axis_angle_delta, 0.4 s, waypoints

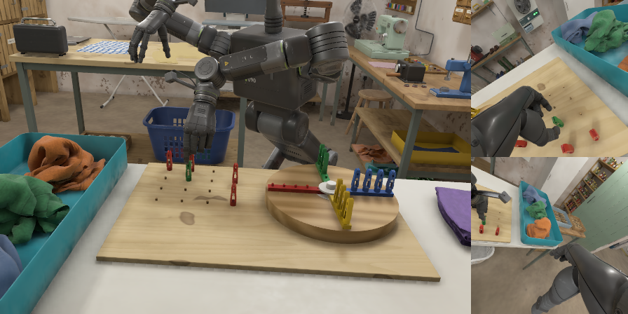R 437 -187 273, 0 0 -100, 100 0 0, 96, tips 15 -12 123, 21 106 124, 4 106 125, -13 107 122, -28 104 102. L 598 123 86, 9 -12 -99, -81 -59 0, 21, tips 15 -22 124, 15 -72 126, 7 -44 74, -10 -41 66, -21 -39 60. Base. Camera 1253 773 510, -72 -55 -42, -62 78 4

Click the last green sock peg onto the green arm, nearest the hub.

right position: 0.0 0.0 0.0
left position: 0.0 0.2 -4.7; rotation: 0.04 0.06 -1.00 1.0; gripper: 0.9; thumb: -0.1 -0.8 0.0; index: 0.0 1.2 0.0; middle: 0.0 0.0 -0.1; ring: 0.0 0.1 0.0; little: 0.0 0.0 0.0
base: 0.0 0.0 0.0
